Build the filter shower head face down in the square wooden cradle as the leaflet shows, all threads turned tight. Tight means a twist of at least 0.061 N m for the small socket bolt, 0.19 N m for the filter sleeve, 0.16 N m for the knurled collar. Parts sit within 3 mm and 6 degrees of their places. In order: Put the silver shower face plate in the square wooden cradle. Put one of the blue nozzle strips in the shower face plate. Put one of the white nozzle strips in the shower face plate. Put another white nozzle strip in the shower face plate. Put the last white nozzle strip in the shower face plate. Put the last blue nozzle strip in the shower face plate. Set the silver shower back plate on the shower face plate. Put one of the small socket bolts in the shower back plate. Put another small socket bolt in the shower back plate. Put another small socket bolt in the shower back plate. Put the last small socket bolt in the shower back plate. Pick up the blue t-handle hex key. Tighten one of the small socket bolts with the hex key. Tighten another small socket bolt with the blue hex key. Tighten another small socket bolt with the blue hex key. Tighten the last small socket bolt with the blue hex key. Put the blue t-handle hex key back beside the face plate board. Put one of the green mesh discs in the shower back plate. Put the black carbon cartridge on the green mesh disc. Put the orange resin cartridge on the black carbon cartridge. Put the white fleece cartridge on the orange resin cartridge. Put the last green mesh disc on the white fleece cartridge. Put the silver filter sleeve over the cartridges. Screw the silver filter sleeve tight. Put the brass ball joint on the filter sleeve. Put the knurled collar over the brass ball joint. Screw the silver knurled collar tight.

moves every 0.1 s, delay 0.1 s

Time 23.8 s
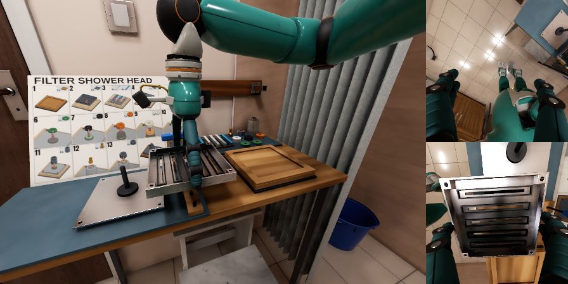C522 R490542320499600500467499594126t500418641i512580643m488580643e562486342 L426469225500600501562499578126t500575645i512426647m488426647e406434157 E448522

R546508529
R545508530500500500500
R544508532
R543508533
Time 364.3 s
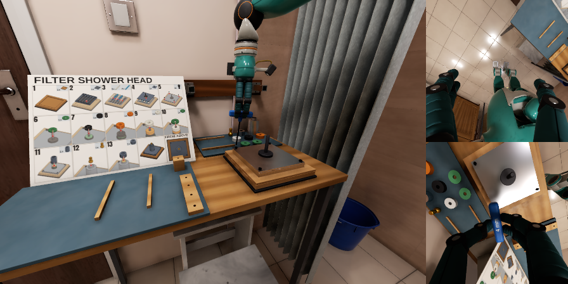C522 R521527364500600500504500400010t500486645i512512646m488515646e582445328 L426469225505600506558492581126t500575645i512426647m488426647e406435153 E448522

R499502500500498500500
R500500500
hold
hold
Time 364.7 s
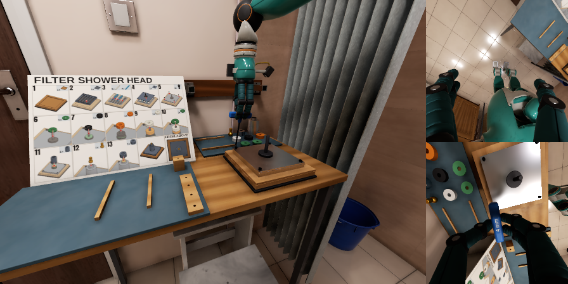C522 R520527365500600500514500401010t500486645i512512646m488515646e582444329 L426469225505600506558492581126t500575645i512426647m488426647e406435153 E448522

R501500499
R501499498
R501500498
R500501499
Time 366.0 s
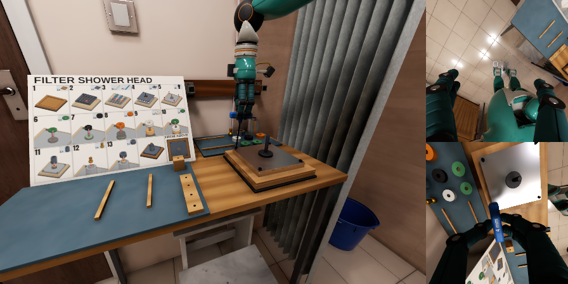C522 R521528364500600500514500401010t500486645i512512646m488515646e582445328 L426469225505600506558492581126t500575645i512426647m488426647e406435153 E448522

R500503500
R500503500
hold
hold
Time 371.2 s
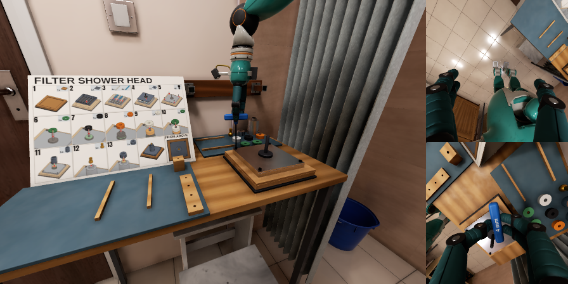C522 R518529366500600500535500594010t500486645i512512646m488515646e571435326 L426469225504600506558492581126t500575645i512426647m488426647e406435153 E448522

R503501501499557500500
R503501500499556500500e493492496
R502501500499556500500
R502501499499553499500e491491495
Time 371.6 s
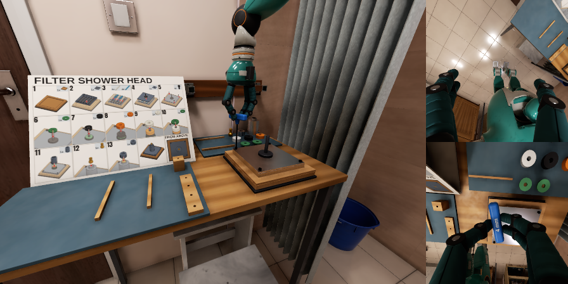C522 R519529366499600500593501536010t500486645i512512646m488515646e568430325 L426469225505600506558492581126t500575645i512426647m488426647e406435153 E448522

R501501500500523499500e503502501
R500500500500489500500
R500498501500482501500
R499495501500488500500
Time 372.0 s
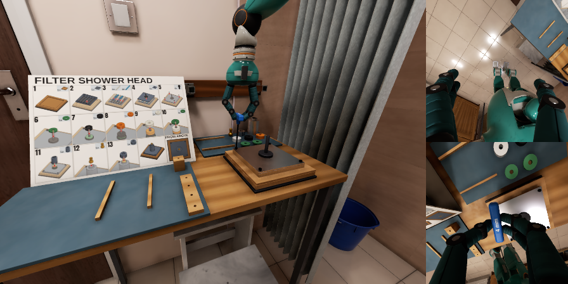C522 R520529366500600500600500502010t500486645i512512646m488515646e568431325 L426469225505600506558492581126t500575645i512426647m488426647e406435153 E448522

R498495500501476500500
R497497500501455501500
R498499500501444501500
R498500500501442500500
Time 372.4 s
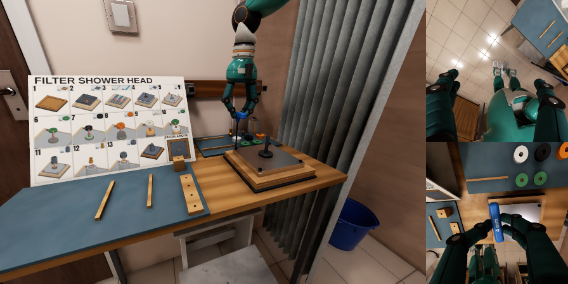C522 R519527366499600500591501542010t500486645i512512646m488515646e572433326 L426469225505600506558492581126t500575645i512426647m488426647e406435153 E448522

R498500499501441500500
R498500498501442501500
R498499498501442501500
R499500497501441500500
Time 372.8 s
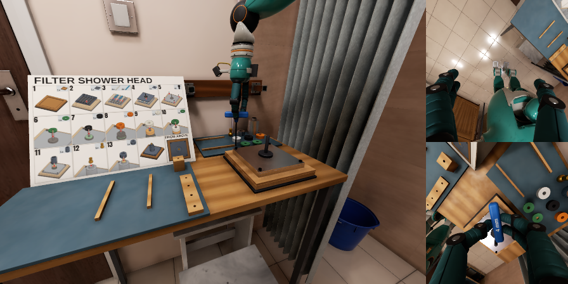C522 R518527366500600500527501596010t500486645i512512646m488515646e575438327 L426469225505600506558492581126t500575645i512426647m488426647e406435153 E448522

R499500497501441500500
R499500497501441501500
R501499497501441501500
R502499498501441500500
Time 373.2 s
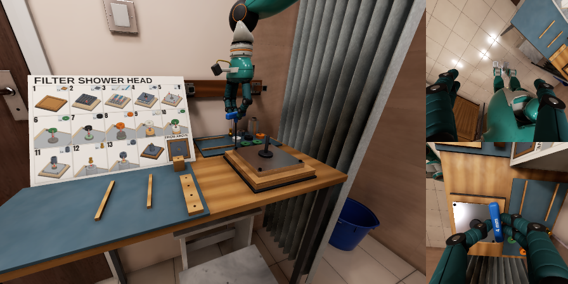C522 R518527364500600499444500583010t500486645i512512646m488515646e577440328 L426469225505600506558492581126t500575645i512426647m488426647e406435153 E448522

R502500498501441500500
R502500498501441500500
R502500499501442501500
R502500499501441501500
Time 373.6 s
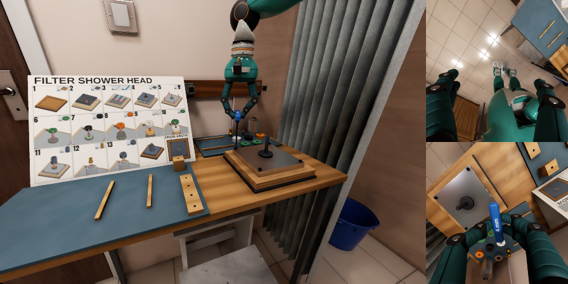C522 R519527364501600500400501510010t500486645i512512646m488515646e579442328 L426469225505600506558492581126t500575645i512426647m488426647e406435153 E448522

R503500499501441500500
R503499500501441500500
R502499501501441500500
R502500502501441500500
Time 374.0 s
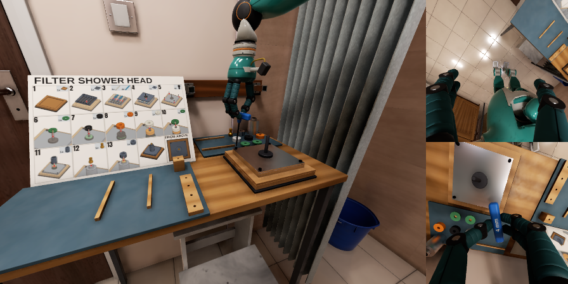C522 R520527363501600500428500430010t500486645i512512646m488515646e581444328 L426469225505600506558492581126t500575645i512426647m488426647e406435153 E448522

R502500502501442500500
R502500503501442501500
R501500503501441501500
R501500503501443500500
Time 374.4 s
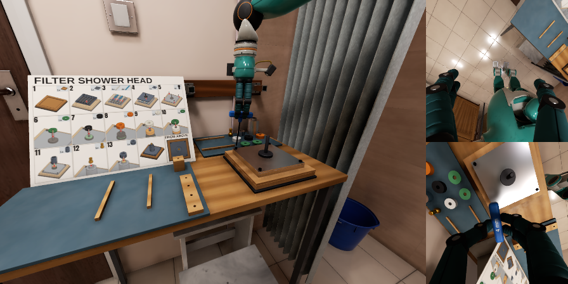C522 R521527364500600500507500400010t500486645i512512646m488515646e582445328 L426469225505600506558492581126t500575645i512426647m488426647e406435153 E448522

R500500502501463500500
R499502500501485500500
hold
R500501500500500500500
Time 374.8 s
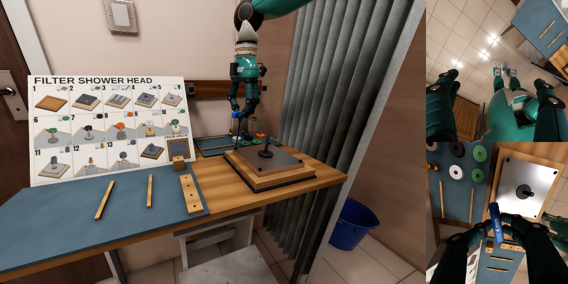C522 R521527365500600501558500419010t500486645i512512646m488515646e582445328 L426469225505600506558492581126t500575645i512426647m488426647e406435153 E448522

hold
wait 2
R500500499
R500501499
R500502500
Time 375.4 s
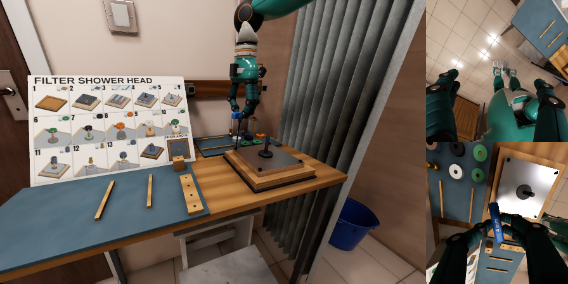C522 R521528365500600501558500419010t500486645i512512646m488515646e582445329 L426469225505600506558492581126t500575645i512426647m488426647e406435153 E448522

R500504500
R500504500
hold
hold
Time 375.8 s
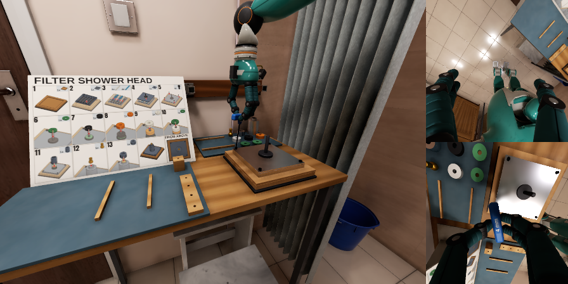C522 R521529365500600501558500419010t500486645i512512646m488515646e581445329 L426469225505600506558492581126t500575645i512426647m488426647e406435153 E448522

hold
R500500499499523500500
R500500498499547500500e502502500
R499500497499556500500t500520490i500489496
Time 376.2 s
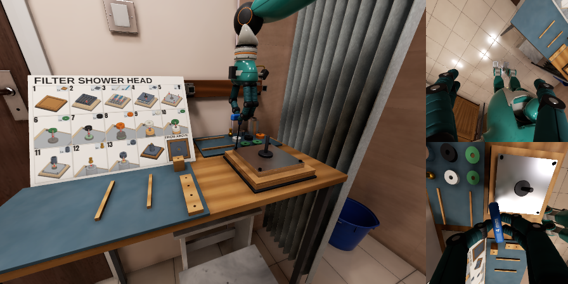C522 R521529364500600500538500408010t500486645i512512646m488515646e581445329 L426469225505600506558492581126t500575645i512426647m488426647e406435153 E448522

R499500497499557499500
R498500498499558499500
R498500499499557500500
R498500499498557500500
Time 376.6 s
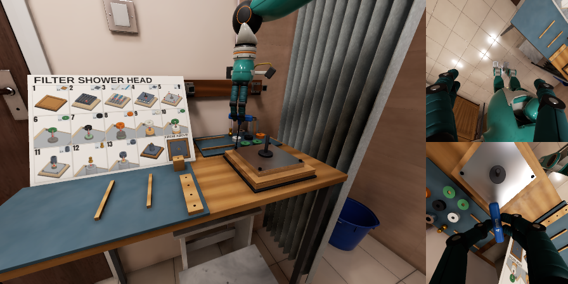C522 R520529363501600500456501410010t500486645i512513646m488515646e581444329 L426469225504600506558492581126t500575645i512426647m488426647e406435153 E448522

R498500499498557500500
R497500500499557499500e496498501
R497500501499557499500
R498500501499558500500
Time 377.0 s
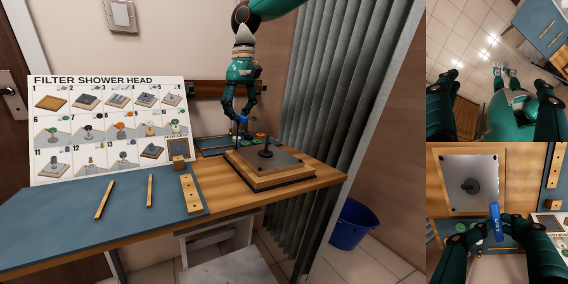C522 R519529363501600499404500473010t500486645i512513646m488515646e579443329 L426469225504600506558492581126t500575645i512426647m488426647e406435153 E448522

R498500501499557500500
R498500502498557500500
R498500502498557499500
R499500502499557499500
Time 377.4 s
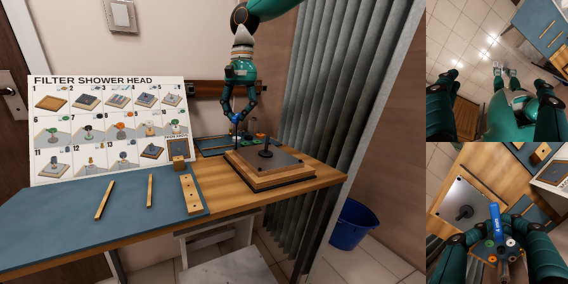C522 R518529364500600499416500554010t500486645i512513646m488515646e577441328 L426469225505600506558492581126t500575645i512426647m488426647e406435153 E448522

R500500503499558499500
R501500503499557500500
R501500502499557500500
R501500502499557500500
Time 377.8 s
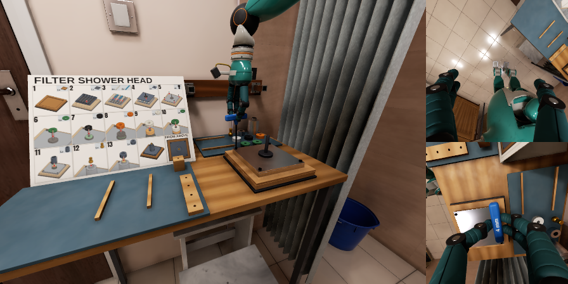C522 R518529365499600499485501599010t500486645i512513646m488515646e575439328 L426469225505600506558492581126t500575645i512426647m488426647e406435153 E448522

R501501502499557499500
R501501501499557499500
R502501500499557499500
R503501500499558500500
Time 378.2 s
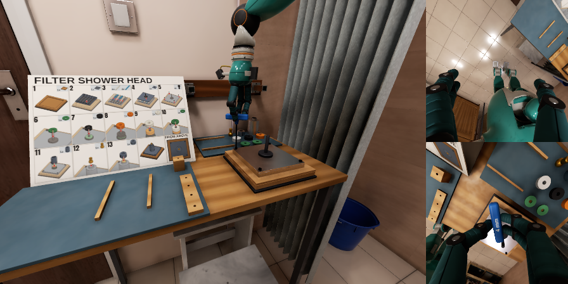C522 R519529366499600500564500577010t500486645i512513646m488515646e572435327 L426469225505600506558492581126t500575645i512426647m488426647e406435153 E448522

R503501500498557500500e486486494
R502501500498556500500e486487494
R502501500499551499500e492492496
R501500500500522499500
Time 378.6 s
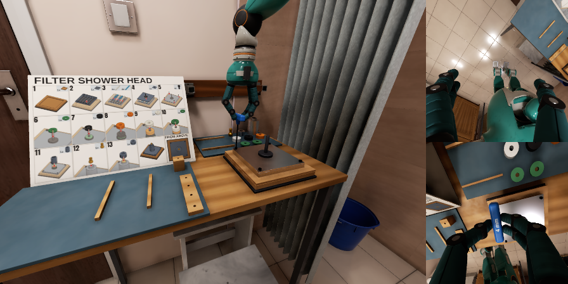C522 R520529366499600500600501504010t500486645i512513646m488515646e568430324 L426469225505600506558492581126t500575645i512426647m488426647e406435153 E448522

R500500500500488500500
R499498500500481501500
R499495500500489501500
R498495500501477500500
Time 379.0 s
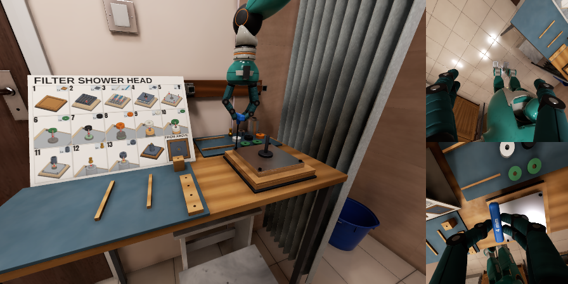C522 R520528366499600500600501509010t500486645i512513646m488515646e569431324 L426469225505600506558492581126t500575645i512426647m488426647e406435153 E448522

R498497500501456500500
R498499501501444500500
R498500501501441501500
R498500499501441501500i500488495
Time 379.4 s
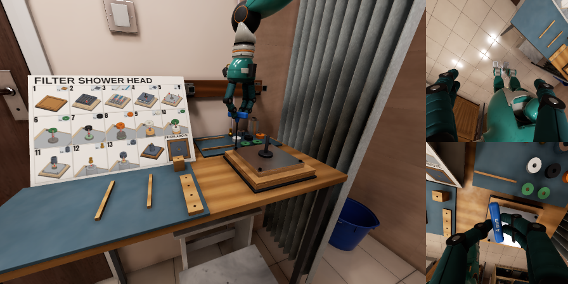C522 R519527366499600500574501567010t500486645i512513646m488515646e573434326 L426469225505600506558492581126t500575645i512426647m488426647e406435153 E448522

R498499498501441501500
R498499498502441501500
R499500498501442501500
R500500498501441501500
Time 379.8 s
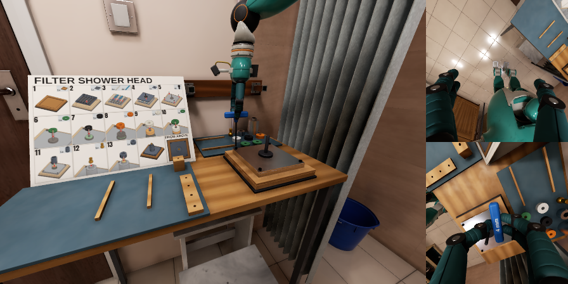C522 R518527365499600499496500600010t500486645i512513646m488515646e576439328 L426469225505600506558492581126t500575645i512426647m488426647e406435153 E448522

R500500498501441501500
R500499497502441500500
R500499497502442500500
R501500498501441501500
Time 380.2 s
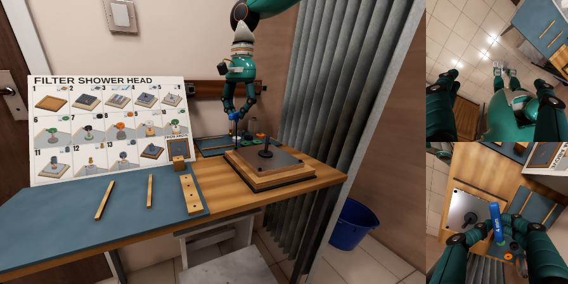C522 R518527364500600499421500561010t500486645i512513646m488515646e578441328 L426469225505600506558492581126t500575645i512426647m488426647e406435153 E448522

R502500498501441501500
R503500499501441500500
R503500499501441500500
R502500499501441500500
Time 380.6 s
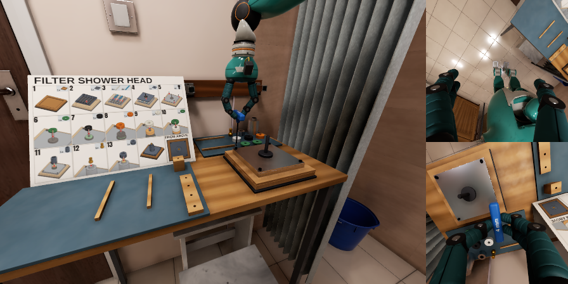C522 R519527363501600499402500479010t500486645i512513646m488515646e580443328 L426469225505600506558492581126t500575645i512426647m488426647e406435153 E448522

R502499500501441501500
R503499501501441501500
R503500502501441501500
R502500502502442500500
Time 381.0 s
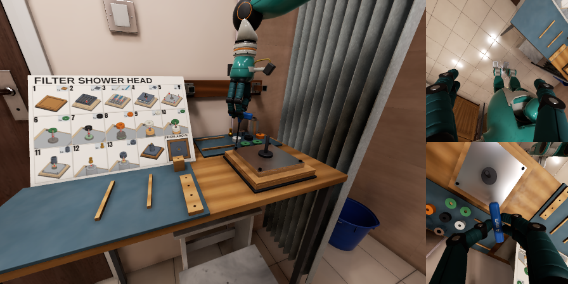C522 R520527364500600499454500411010t500486645i512513646m488515646e582444328 L426469225505600506558492581126t500575645i512426647m488426647e406435153 E448522

R501500502502442500500
R501500502501441501500
R501500502501444501500
R500501502501463500500
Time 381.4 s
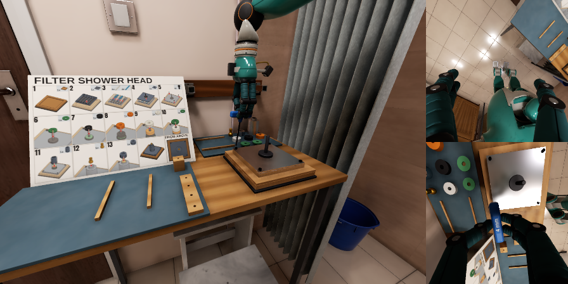C522 R521527364500600500537500407010t500486645i512513646m488515646e582445328 L426469225505600506558492581126t500575645i512426647m488426647e406435153 E448522

R499502501501485500500
hold
hold
hold
R501499499
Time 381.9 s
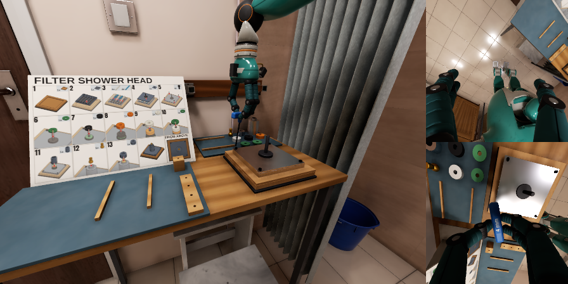C522 R521528365500600501557501418010t500486645i512513646m488515646e582445329 L426469225505600506558492581126t500575645i512426647m488426647e406435153 E448522

R502499499
R501500499
R500502500
hold
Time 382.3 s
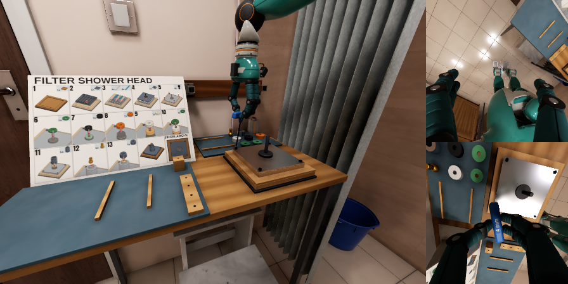C522 R521528364500600501557501418010t500486645i512513646m488515646e583445328 L426469225505600506558492581126t500575645i512426647m488426647e406435153 E448522

hold
hold
R500501500
R500502500
R500503500
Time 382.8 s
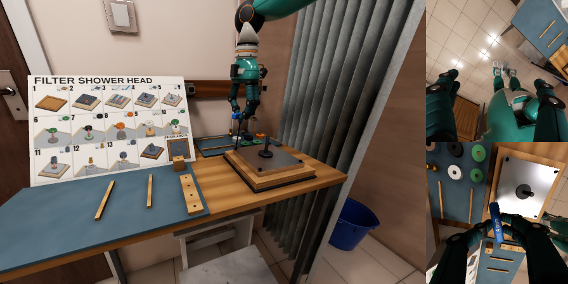C522 R521528365500600501557501418010t500486645i512513646m488515646e583445328 L426469225505600506558492581126t500575645i512426647m488426647e406435153 E448522

R500503500
hold
R500501500
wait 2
R500500499499523500500
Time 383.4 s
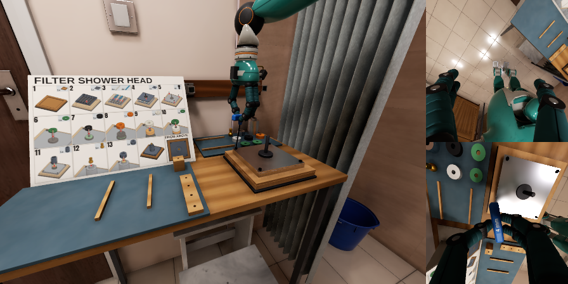C522 R521529365500600501557501418010t500486645i512513646m488515646e582445329 L426469225505600506558492581126t500575645i512426647m488426647e406435153 E448522

R500500497499546499500
R499500497499556499500e501501501
R498500498499557500500
R499500498499557500500
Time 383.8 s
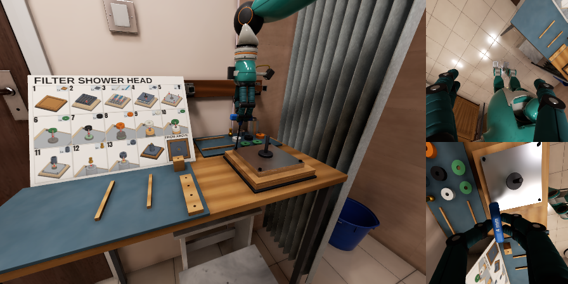C522 R521529364501600501507500400010t500486645i512513646m488515646e582445329 L426469225505600506558492581126t500575645i512426647m488426647e406435153 E448522

R498500498499557499500
R497500499499557499500
R497500500499557499500
R497500500499557500500
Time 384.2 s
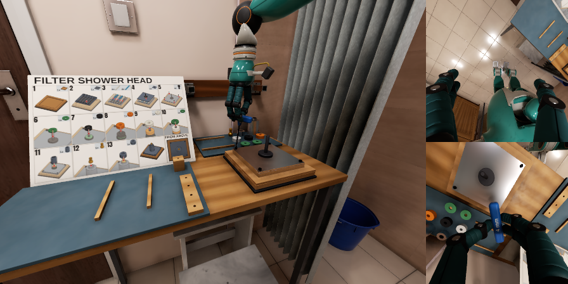C522 R520529363501600500430501428010t500486645i512513646m488515646e580444329 L426469225504600506558492581126t500575645i512426647m488426647e406435153 E448522

R498500501499557500500
R498500501499557500500
R498500501498557499500
R498500502498557499500
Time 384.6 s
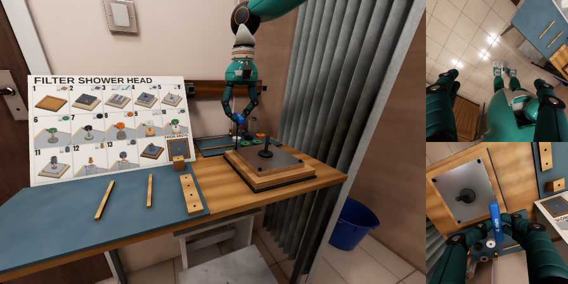C522 R519529363501600500400501504010t500486645i512513646m488515646e578442328 L426469225504600506558492581126t500575645i512426647m488426647e406435153 E448522

R499500502499557499500
R500500502499557499500
R500500503499557500500e498497499
R500501503499557500500
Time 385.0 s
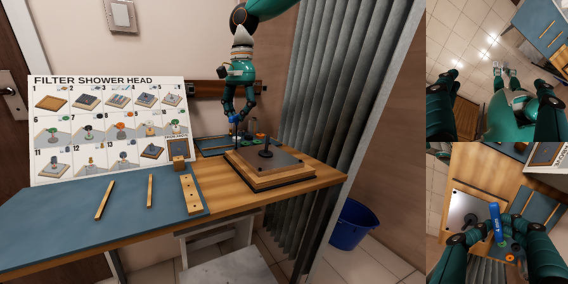C522 R518529364500600499437501578010t500486645i512513646m488515646e575439328 L426469225505600506558492581126t500575645i512426647m488426647e406435153 E448522

R501501502499557499500
R501500502499557499500
R502501501499557499500
R502501501499557499500
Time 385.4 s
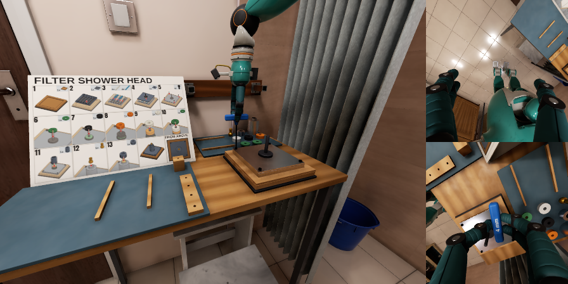C522 R519529365500600499516501599010t500486645i512513646m488515646e574437327 L426469225505600506558492581126t500575645i512426647m488426647e406435153 E448522

R502501501499557499500
R502501500499557500500
R503501499499557499500
R503501499499557499500
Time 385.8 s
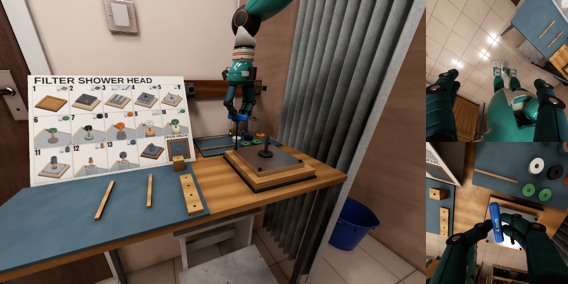C522 R520529366499600500585501553010t500486645i512513646m488515646e571433326 L426469225505600506558492581126t500575645i512426647m488426647e406435153 E448522

R502501499499551499500
R501501500499519500500e501500500
R500500501500487500500
R500497501500482500500
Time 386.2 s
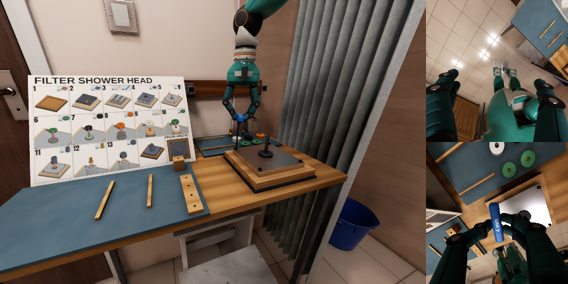C522 R520529365500600500600500494010t500486645i512513646m488515646e567429324 L426469225505600506558492581126t500575645i512426647m488426647e406435153 E448522

R499495500500488500500
R498495500501474501500
R497497500501454501500
R498499500501444501500
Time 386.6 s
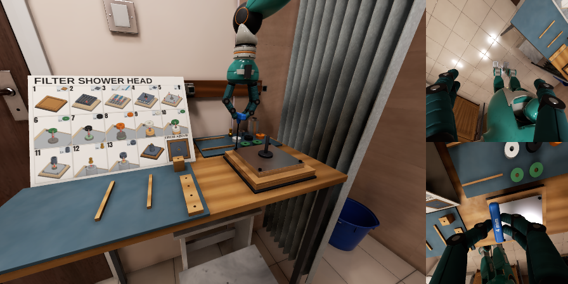C522 R520528366499600500597501525010t500486645i512513646m488515646e571432325 L426470225505600506558492581126t500575645i512426647m488426647e406435153 E448522

R498500501501441501500
R498500500501441501500
R497499498501441500500
R498499497501441500500
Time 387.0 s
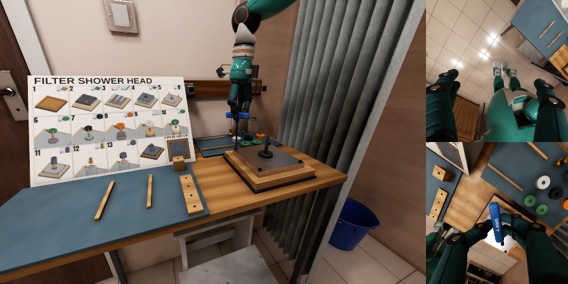C522 R519528366499600499545501589010t500486645i512513646m488515646e575437327 L426469225505600506558492581126t500575645i512426647m488426647e406435153 E448522

R499499498501441501500
R500500498501441501500
R500500497501442501500
R500500497501442501500
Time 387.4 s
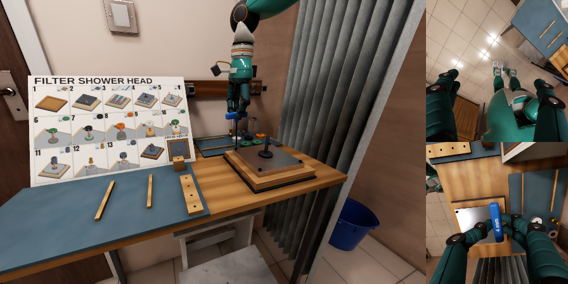C522 R518528365500600499461501592010t500486645i512513646m488515646e577440328 L426469225505600506558492581126t500575645i512426647m488426647e406435153 E448522

R500499497501441501500
R501499498501441501500
R503500498501441500500
R503500499501441500500
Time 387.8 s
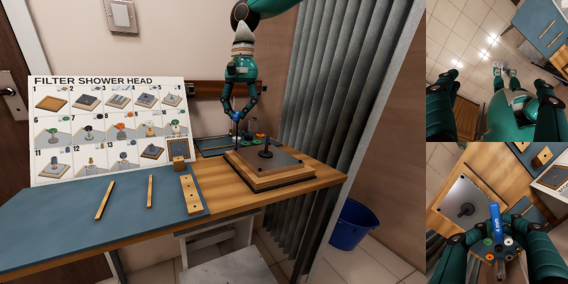C522 R519528363500600499404500529010t500486645i512513646m488515646e579442328 L426469225505600506558492581126t500575645i512426647m488426647e406435153 E448522

R502500499501441501500
R502500499501441501500
R503500500501441500500
R503499501501441500500
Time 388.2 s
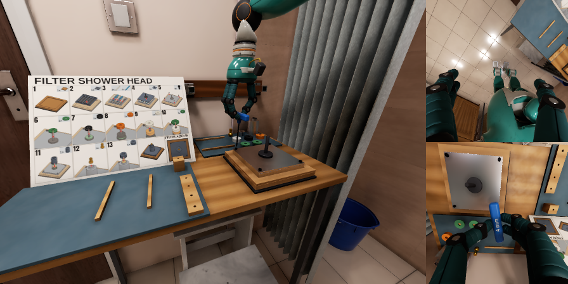C522 R520528363501600500416500446010t500486645i512513646m488515646e581444328 L426469225505600506558492581126t500575645i512426647m488426647e406435153 E448522

R502499502501441501500
R502500502501441501500
R502500502501442501500
R501500503501441500500
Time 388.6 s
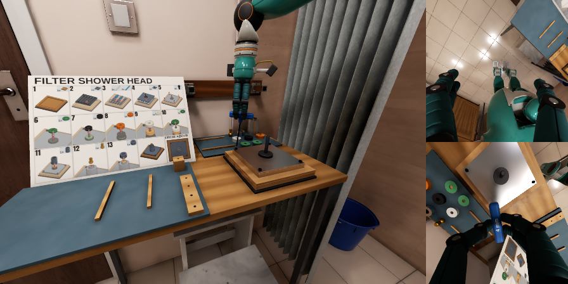C522 R521527363500600500488500401010t500486645i512513646m488515646e582445328 L426469225505600506558492581126t500575645i512426647m488426647e406435153 E448522

R500500503502445500500
R500501502501465501500
R500502500
R500502500500498500500
